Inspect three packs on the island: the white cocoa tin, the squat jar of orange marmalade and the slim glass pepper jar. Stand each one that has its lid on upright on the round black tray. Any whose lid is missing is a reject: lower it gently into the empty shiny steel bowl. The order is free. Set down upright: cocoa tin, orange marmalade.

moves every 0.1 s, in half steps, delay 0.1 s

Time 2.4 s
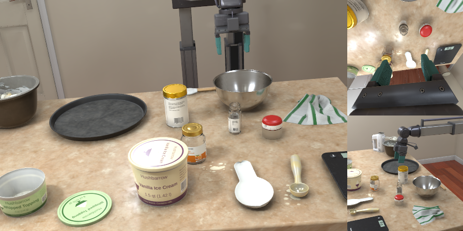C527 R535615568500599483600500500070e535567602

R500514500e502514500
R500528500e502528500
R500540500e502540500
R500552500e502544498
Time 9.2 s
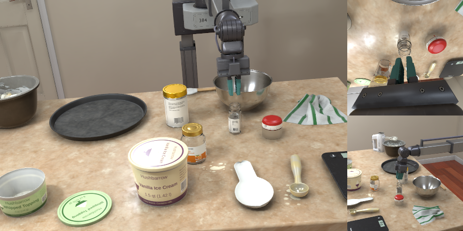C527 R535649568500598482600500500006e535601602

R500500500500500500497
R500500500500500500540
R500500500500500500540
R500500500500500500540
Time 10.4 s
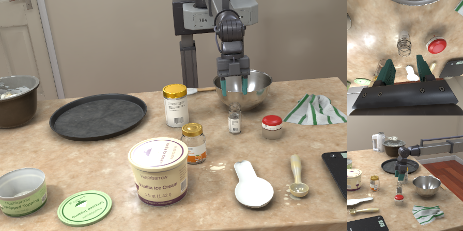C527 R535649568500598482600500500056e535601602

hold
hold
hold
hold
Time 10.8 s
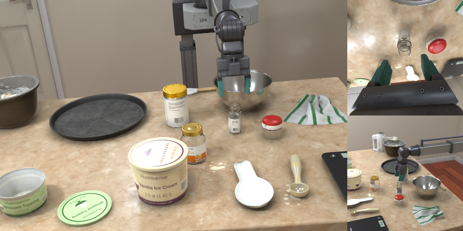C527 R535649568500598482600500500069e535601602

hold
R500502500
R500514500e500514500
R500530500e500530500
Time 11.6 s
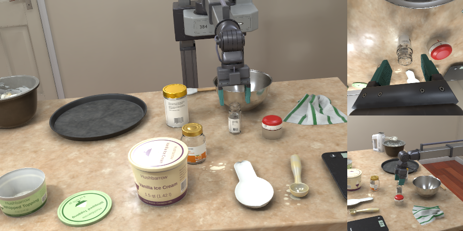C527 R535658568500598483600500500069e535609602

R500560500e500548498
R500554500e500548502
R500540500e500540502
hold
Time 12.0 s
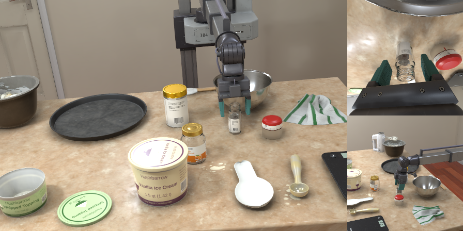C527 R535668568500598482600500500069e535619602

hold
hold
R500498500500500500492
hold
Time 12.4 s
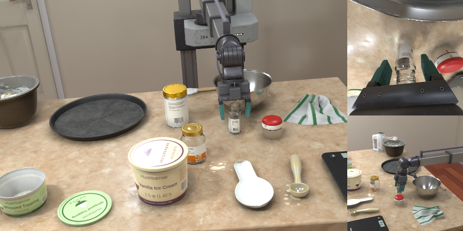C527 R535669568500598482600500500069e535621602

hold
hold
hold
R500500500500500500492
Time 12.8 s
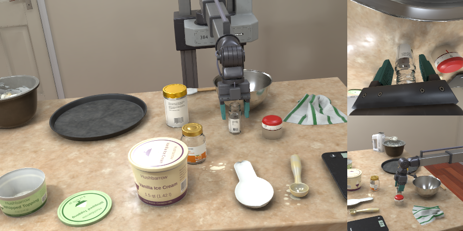C527 R535669568500598482600500500061e535621602

hold
R500500500500500500492
hold
R500500500500500500492
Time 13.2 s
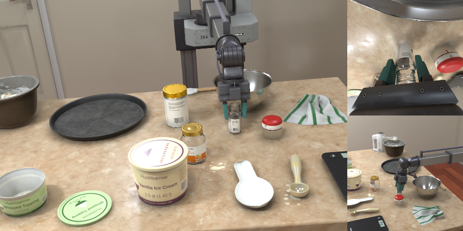C527 R535669568500598482600500500045e535621602

hold
R500500500500500500492
hold
hold
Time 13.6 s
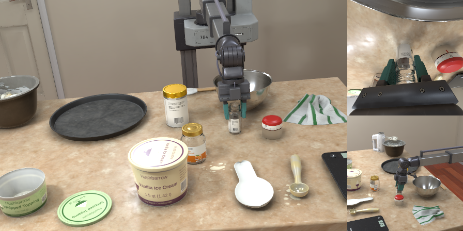C527 R535669568500598482600500500042e535621602

hold
hold
R500498500
R500488500e500488500
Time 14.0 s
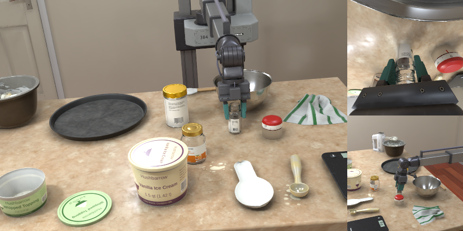C527 R535669568500598482600500500041e535621602

R500472500e500474500
R500456500e500460500
R500444500e500452502
R500438500e499450504
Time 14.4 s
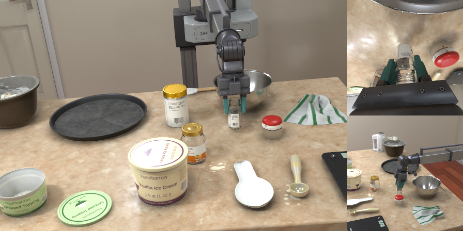C527 R535663568500598482600500500041e535617602

R500438500e499452504
R500440500e500452502
R500438500e500452502
R500440500e500452502
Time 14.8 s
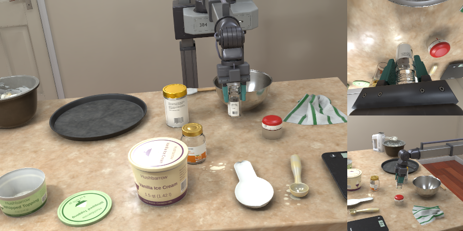C527 R535653568500598481600500500041e535606602

R500440500e500452502
R500444500e500452500
R500452500e500452498
R500468500e500468498
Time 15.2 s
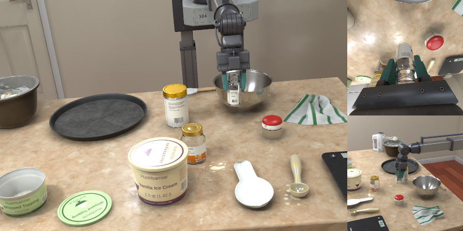C527 R535643568500598482600500500041e535596602

R500486500
hold
hold
hold
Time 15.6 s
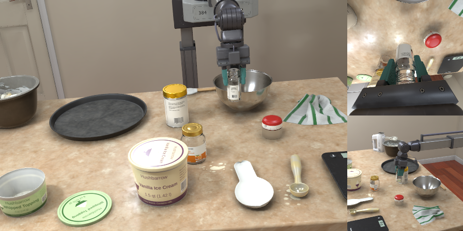C527 R535640568500598482600500500041e535592602

hold
R507500525
R513500552500498500500
R521498582
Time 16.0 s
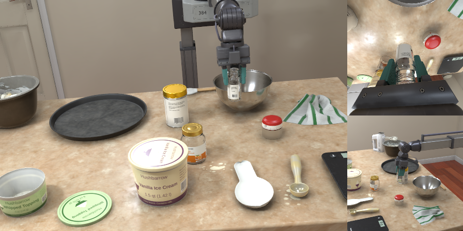C527 R536640571500598482600500500041e536592603

R524498594500498500500
R527500602500496500500
R528500605
R528500607500496500500
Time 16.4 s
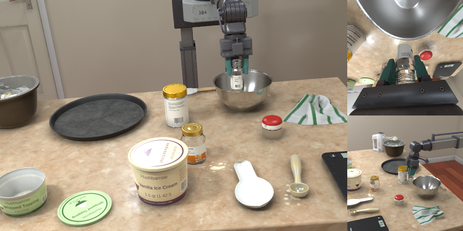C527 R541640590501598482600500503041e539592621

R527500602500496500500
R524500590
R520500573502496498500
R515502552
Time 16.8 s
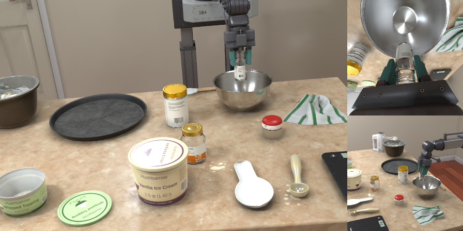C527 R546640610501598481600500505041e544592642

R509502538
R506500519
hold
R500500500
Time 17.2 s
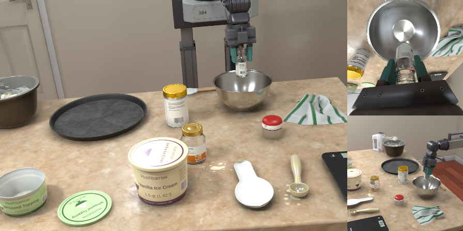C527 R548640616502598482600499506041e545592650

hold
hold
R500502500
R500514500e502514502
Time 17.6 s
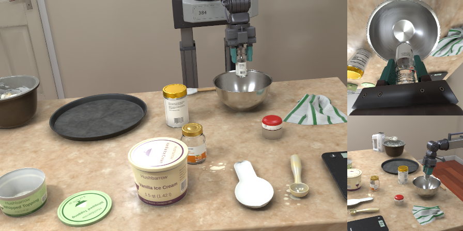C527 R548640616502598482600499506041e545592650

R500530500e502530502
R500546500e502542500
R500556500e500548498
R500560500e500550498
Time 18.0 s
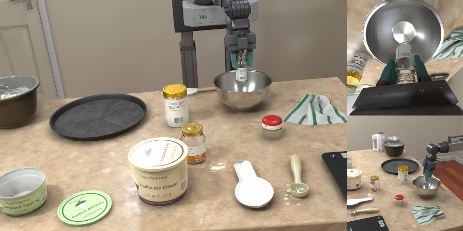C527 R548647616502598482600499506041e545597650

R500562500e500548498
R500560500e500548500
R500560500e500548500
R500558500e502548502
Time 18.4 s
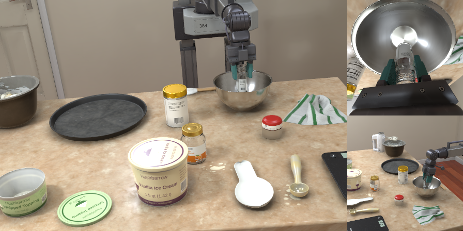C527 R548657616502599483600499506041e545608649

R500558500e502548502
R500552500e502548502
R500540500e499542504
R500522500e499524504
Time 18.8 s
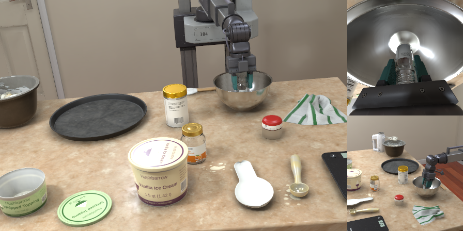C527 R548667616502598482600499506041e545617649

hold
hold
hold
hold
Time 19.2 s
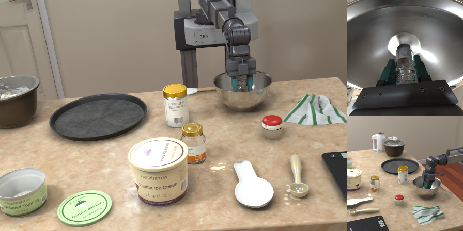C527 R548668616502598482600499506041e545620650

R500500500500500500528
hold
hold
hold
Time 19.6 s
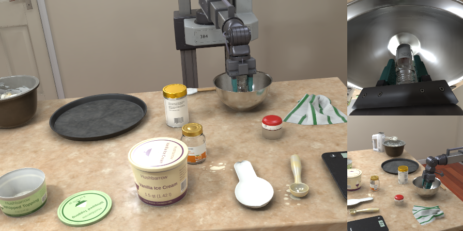C527 R548668616502598482600499506041e545620650

hold
hold
hold
hold
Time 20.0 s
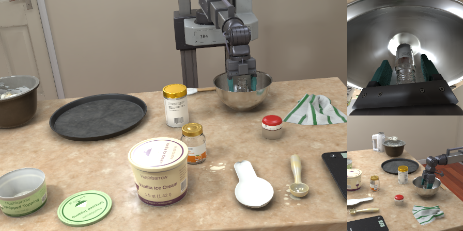C527 R548668616502598482600499506069e545620650

hold
hold
R500498500
R500486500e502488502
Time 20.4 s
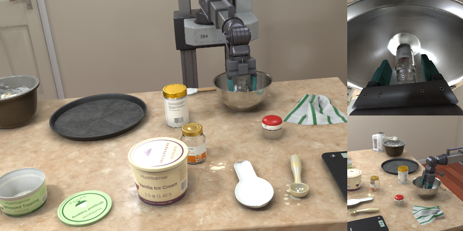C527 R548668616502598482600499506069e545620650

R500470500e502470502
R500452502e501458504
R500442502e501452506
R500440500e499452504
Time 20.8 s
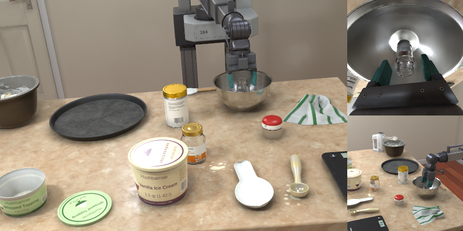C527 R548662616502598482600499506069e545615650

R500438498e500452502
R500438500e500452502
R500440500e500452502
R500448500e500452500
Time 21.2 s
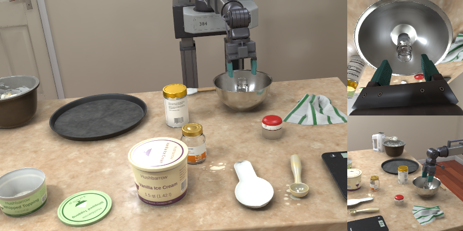C527 R548652616502598481600499506069e545605650

R500464500e500462498
hold
R500498500
hold
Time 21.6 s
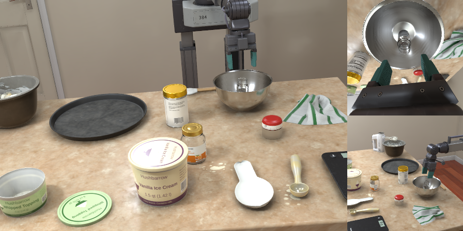C527 R548646616502598482600499506069e545598650

hold
hold
R475500491502500502524
R448500481504500503500
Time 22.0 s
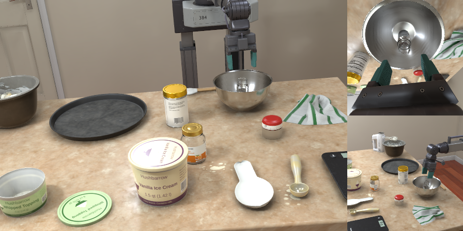C527 R548646616502598482600499506069e545598650

R417502469506502503500
R404502463508502501500
R394502460510502501500
R392502459510500503500
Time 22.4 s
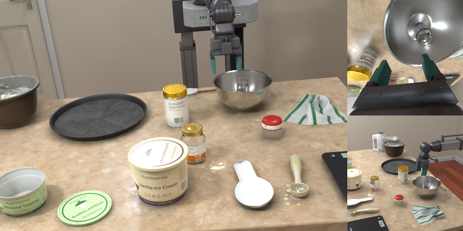C527 R531646610500599487600500505078e534598643

R392502459510500503500
R394502460508500501500
R394500460508500501500
R396500460508500501500
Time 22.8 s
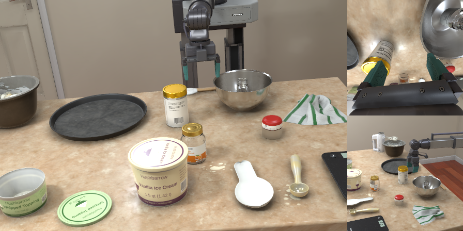C527 R510647602500600493600501505093e516598631

R412500464508498501500
R431500471506498499500
R452500480504498501500
R465500487504500501500
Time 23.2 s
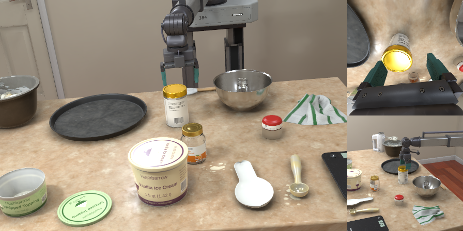C527 R493647595500600498600500506093e500598621

R479500493
R487500494
hold
R498500498
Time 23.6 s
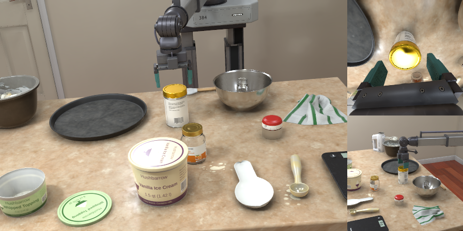C527 R489647593500600500600500506093e495598618

hold
hold
R500504500
R500516500e500516500
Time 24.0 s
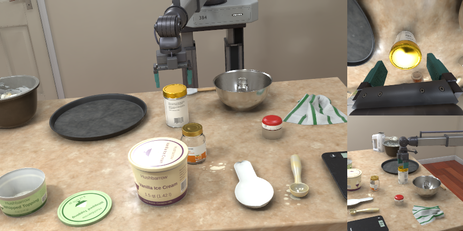C527 R489647593500600500600500506093e495598618

R500536500e500532500
R500552500e500546500
R500560500e500550500
R500560500e500548500
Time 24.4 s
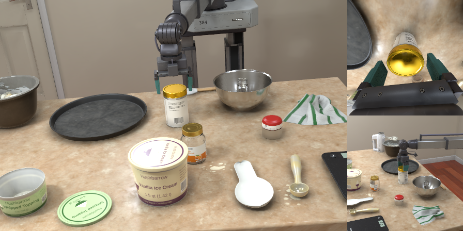C527 R489654593500600500600500506093e495604618

R500554500e500548500
R500542500e500542500
R500522500e500522500
hold
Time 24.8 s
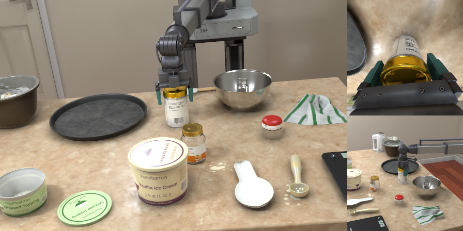C527 R489663593500600500600500506093e495613618

hold
hold
hold
R502500502500500500492
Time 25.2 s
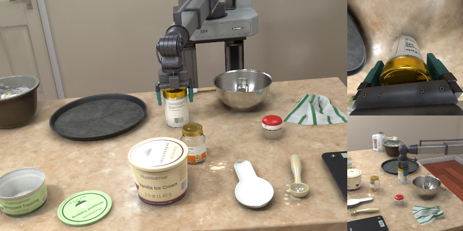C527 R489663593500600500600500506093e495614618

R502500502502500498500
R502500502
hold
R500500500500500500492
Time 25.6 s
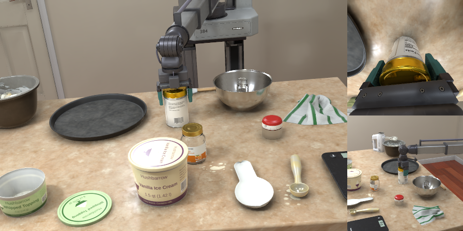C527 R489663594500600501600500506085e495614618

hold
hold
R500500500500500500492
hold
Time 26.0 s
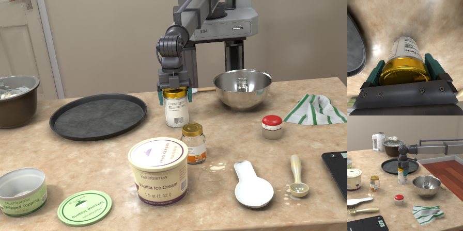C527 R489663594500600501600500506085e495614618

hold
R500496500
R500482500e502482500
R500466500e502466500
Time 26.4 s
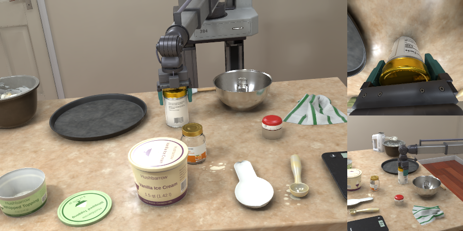C527 R489662594500600501600500506084e494614618

R500454500e502456502
R500454500e502456502
R500468500e502468502
hold
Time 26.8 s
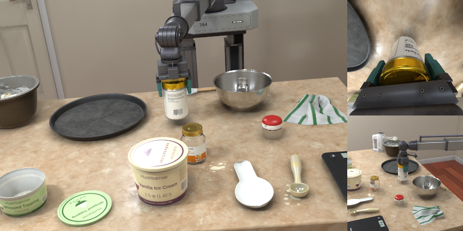C527 R489654593500600501600500506084e495606617

hold
hold
hold
hold
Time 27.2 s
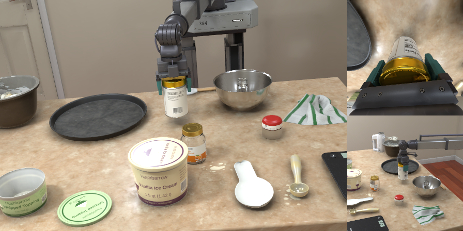C527 R489653593500600501600500506084e495605617

R475498509
R445498519
R413500529
R397500533
